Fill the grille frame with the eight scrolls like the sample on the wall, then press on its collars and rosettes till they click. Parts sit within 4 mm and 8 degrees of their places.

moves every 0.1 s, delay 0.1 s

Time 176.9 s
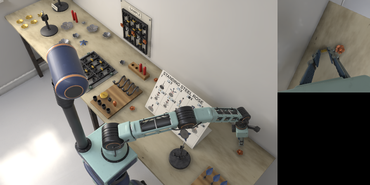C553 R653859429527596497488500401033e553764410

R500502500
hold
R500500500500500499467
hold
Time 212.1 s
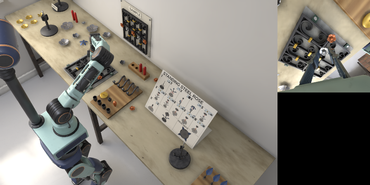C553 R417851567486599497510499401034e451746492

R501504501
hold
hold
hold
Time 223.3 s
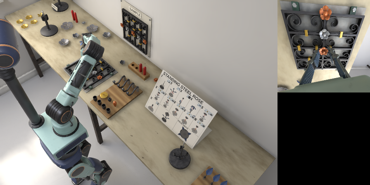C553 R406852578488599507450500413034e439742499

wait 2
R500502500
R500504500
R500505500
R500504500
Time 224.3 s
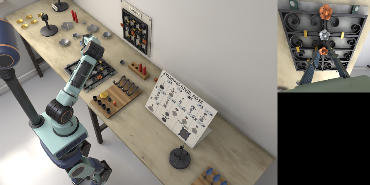C553 R406855578487599507450500413034e439743500

hold
hold
R500500500500500500510
hold
hold
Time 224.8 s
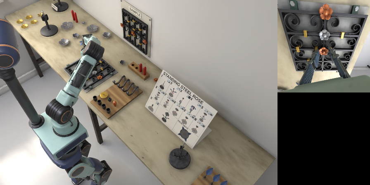C553 R406855578488599507450500413045e439744500

hold
R500499500499500499500
R499493501496500493500
R498487502493500487500
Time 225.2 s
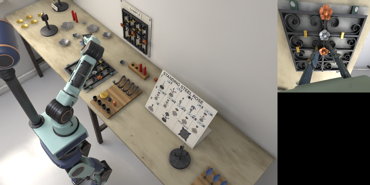C553 R406854578491600504450500413045e436743502

R498489502495500490500
R500495501498500496500
hold
R500500500500500500460
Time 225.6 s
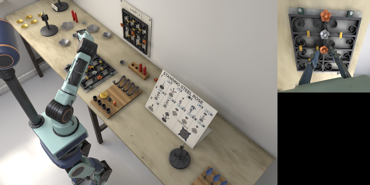C553 R406851579500600500450500413045e430742504

R499500500500500500460
R500500500500500500460
R500500500500500500464
hold
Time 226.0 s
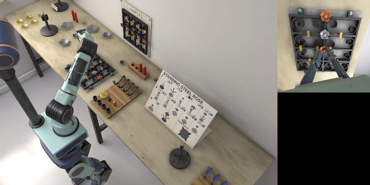C553 R406851579500600500450500413016e430742504

hold
hold
R500502500
R500505500
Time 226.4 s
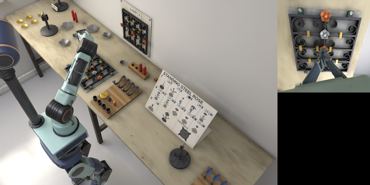C553 R406851579500600500450500413000e430742504

R500509500
R500511500e503507503
R500515499
R500519499
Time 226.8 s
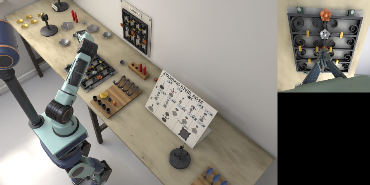C553 R406853579500600500450501413000e430743505

R500519500
hold
hold
R502500499499500500510
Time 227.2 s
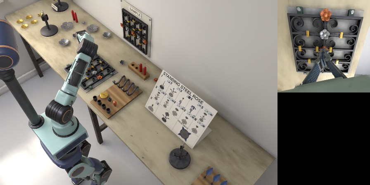C553 R406853579501600501450501413000e430743505

R507483498500501500540
R522471493501504500540e512481480
R537469486501507501540
R550477483501510501533
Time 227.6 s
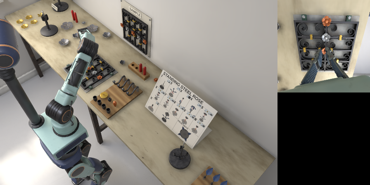C553 R415844576500600501445501417029e434737498

R553483482500512501500
R554484481500515501500e521488473
R556485481501517502500
R556487481501518502500
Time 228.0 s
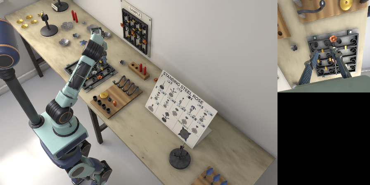C553 R435837568499600503431501428048e441731488

R556488480501519501500
R557489480501521501500e514495477
R556491481501521501500e515499480
R557494481501522501500e514500482
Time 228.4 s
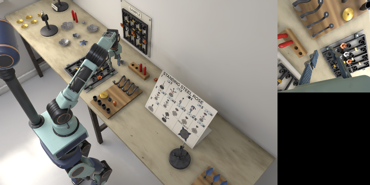C553 R463832559497600506411500455048e449728475

R557496481501522501500e513501484
R558498481502522500500e514504486
R557501482502522500500e514507488
R559504482502522500500e515511492
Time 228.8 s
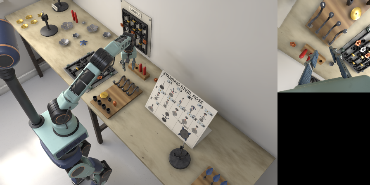C553 R484830551498600509402500483048e454729470

R559508484502520500500e516515495
R557512488502519499500e518520499
R557516492501518499500
R553522502501517499500
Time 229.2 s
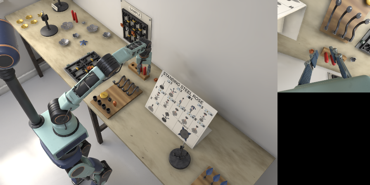C553 R510834545501599511401499513048e461736467

R548529512502515499500
R535535520501512499500
R522536522501508498500
R510531516501504498500
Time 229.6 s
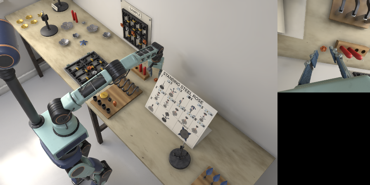C553 R529849551503599513406499534048e469759479

R503522508
R500511503500500499500
hold
R500500501
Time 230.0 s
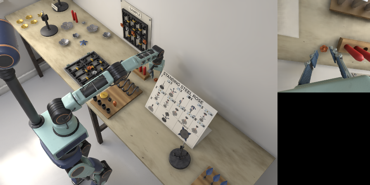C553 R530855553504599513406500535048e469764481

hold
hold
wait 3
R499504501
R498509502
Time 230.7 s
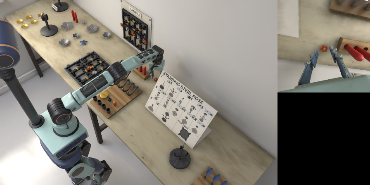C553 R530855553505599513406500535048e469764481

R498511501
R499509500
R500508500
R500508500
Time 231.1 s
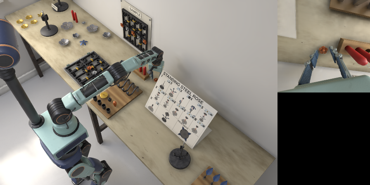C553 R529858553505599513406500535048e469766482

R500507500
R500504500
R500502500
hold
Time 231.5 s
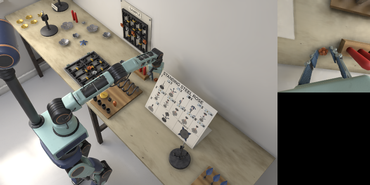C553 R529861553505599513406500535048e469767482

R500500500500500500460
R500500500500500500460
R500500500500500500460
R500500500500500500460
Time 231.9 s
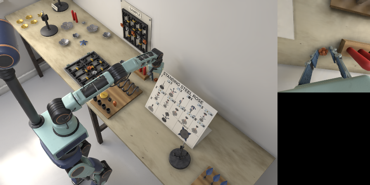C553 R529861553505599513406500535041e469767482

R500500500500500500490
R500500500500500500490
R500500500500500500490
hold
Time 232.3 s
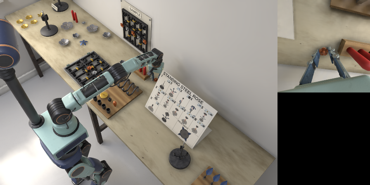C553 R529862553505599513406500535034e469767482

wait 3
R499489499e502494494
R497476496500498500500e501483490
R490462487500491500500
R480455479500483500500
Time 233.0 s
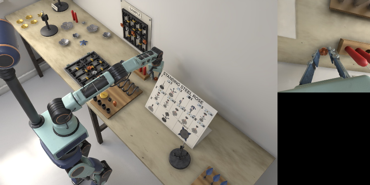C553 R528855552505599513405500532034e469759477

R472451474500474501500
R465453471500466501500
R464464467500460501500e494462459
R463473462499455501500e496471457
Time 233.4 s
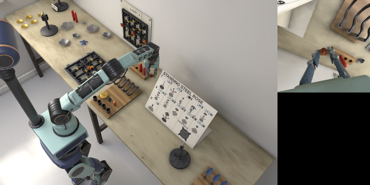C553 R515835541500599514400501491034e465737461

R465483457499453502500
R465491456499453502500
R464498454500453502500
R462501452500453501500e494487460
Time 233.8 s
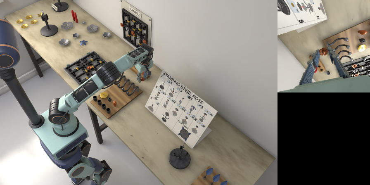C553 R502829525492599511423501436034e463730448

R462504451500455501500e492489461
R461506450499458501500e489488463
R459509451499465501500e485487466
R461510453499473501500e482487470
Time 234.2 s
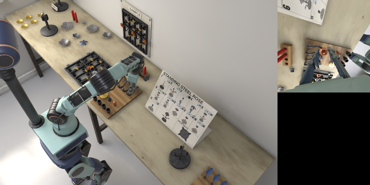C553 R485831504488599503479501402034e458723431

R467510462500483502500
R477507473500492501500
R488504486
hold
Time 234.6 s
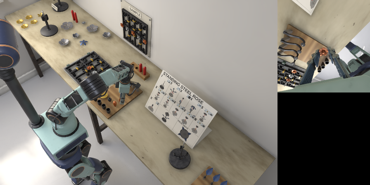C553 R471835487487599500507500400034e450717420

hold
hold
hold
B500502500
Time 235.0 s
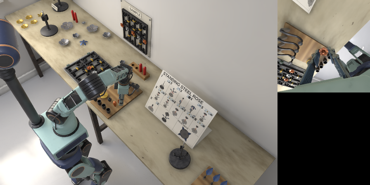C553 R470835486487599499507500400034e450717420

B500505500
B500508500
B500510500
B500513500
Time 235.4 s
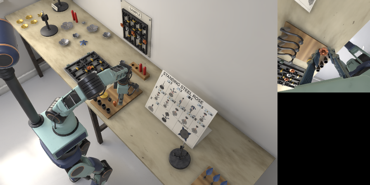C553 R469835488487599499506500400034e448717422

B500517500
B500520501
B501522501
B501524500
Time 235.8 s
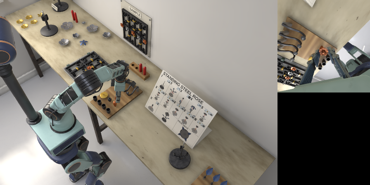C553 R464835493486599499507500400034e444717426

B500527500
B500529501
B500531501
B501533500
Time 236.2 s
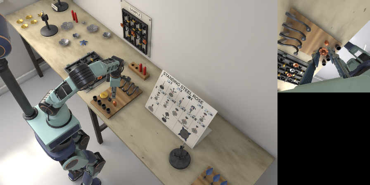C553 R456835503487599499507500400034e434717437

B501535500
B500536501
B500537501
B500538501
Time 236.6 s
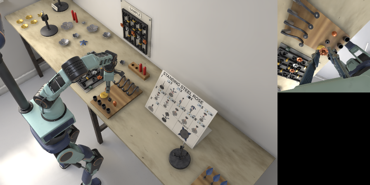C553 R445835514486599499507500400034e423717449

B501538500
B501539500
B501539501
B500539501
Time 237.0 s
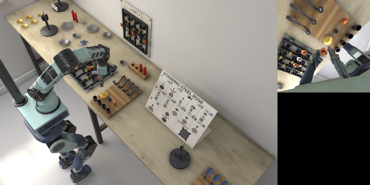C553 R434835527487599499507500400034e412717462

B500539501
B500539501
B501539501
B501537500
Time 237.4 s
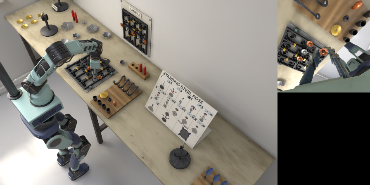C553 R422835540487599499507500400034e400717474

B501536500
B500535500
B500533501
B500531501
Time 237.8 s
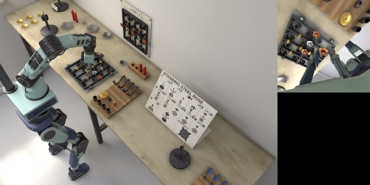C553 R413835550487599499507500400034e393717483

B501529501
B501527500
B500525500
B500522500
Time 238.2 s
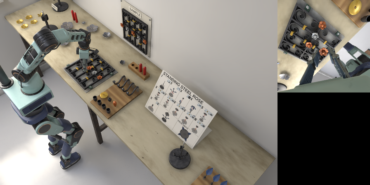C553 R404835559487599499508500400034e384717493

B500519500
B500516500
B500514501
B500511501
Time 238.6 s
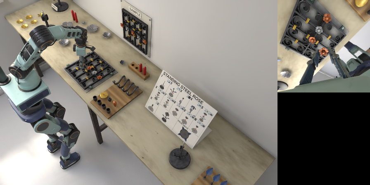C553 R398835566487599499508500400034e378717499

B500507500
B500504500
B501502500
B504505500
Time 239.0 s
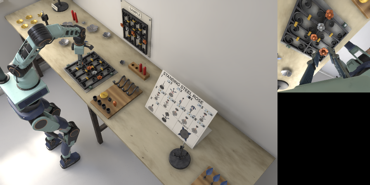C553 R396835568487599499508500400034e376717501

B509511500
B515518500
B520523500
B524528500
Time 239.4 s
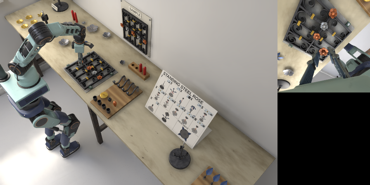C553 R395835575487599499508500400034e375717510

B527532500
B529534499
B530534499
B529533500
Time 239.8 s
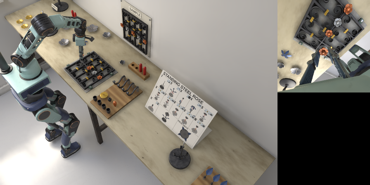C553 R394835591487599499508500400034e374717524

B527531500
B524528500
B520524500
B516518500
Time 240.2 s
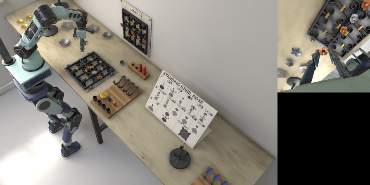C553 R393835611487599499508500400034e373717545

B510512500
R500500499
hold
hold
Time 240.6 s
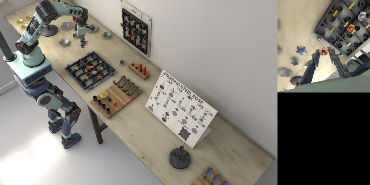C553 R393835616487599499508500400034e373717549

hold
hold
R497504495500494500500
R494509489500486500500
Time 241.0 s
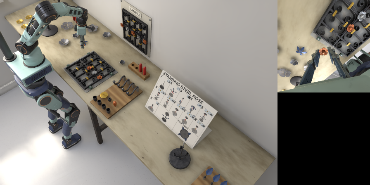C553 R393835616487599499508500400034e373717549

R490516481500475500500
R487523475500467500500e509510487
R487527474500467500500e511512487
R488527476500470500500e511512491
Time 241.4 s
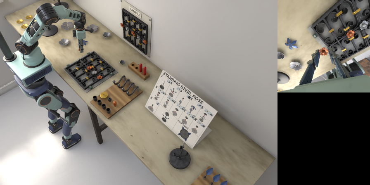C553 R389842609488599495540500409034e375719545

R492523485499481500500e510510497
R496518493499491500500e509509502
R499510498e505505502
R500502500500499500500e501501501
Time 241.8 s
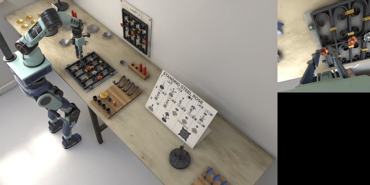C553 R385852601490599490566500425034e380724543

R500499500e500499500
Re500499500
hold
hold
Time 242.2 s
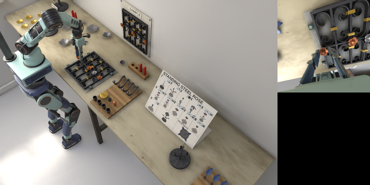C553 R385853601490599490567500426034e380725544

hold
R500502502
R500504503
R500504503
R500503502
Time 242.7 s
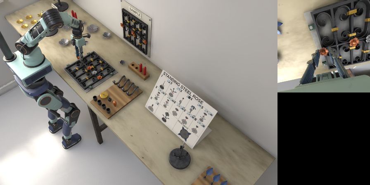C553 R385854602490599490567500426034e381725545

R499503501
R500504501
R500505500
R500505500
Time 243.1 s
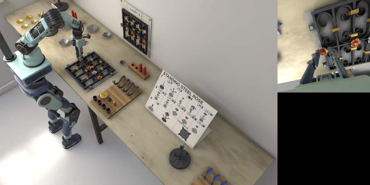C553 R385855603490599490567500426034e382726546

hold
hold
hold
R500500500500500500510
hold
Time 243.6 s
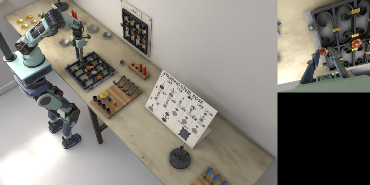C553 R385856603490599490567500426034e383727546

hold
hold
R500498500501500499500
R499491499506500494500
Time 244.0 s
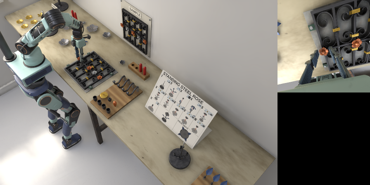C553 R385856603490599490567500426045e382726546

R498485498510500490500
R497488498507500493500
hold
hold
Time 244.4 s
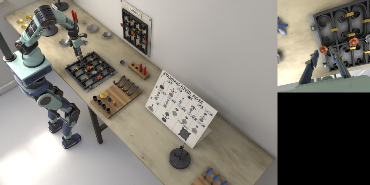C553 R384852602500600500567500426044e372718542

R500500501500500500460
R499500500500500500460
R500500500500500500460
R501500500500500500465
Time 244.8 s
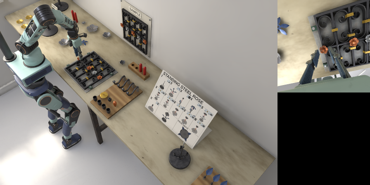C553 R385852602500600500567500426034e372718543

R500500500
hold
hold
R500502500
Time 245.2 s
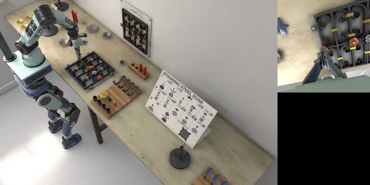C553 R385852602500600500567500426000e372718543

R500504500
R500507500
R500508500
R500510500
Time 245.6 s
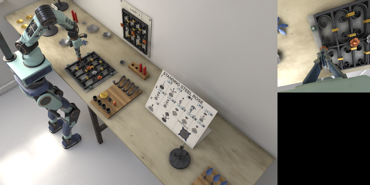C553 R385853602500600500567500426000e374719544

R500513499e510509502
R500513499
hold
hold
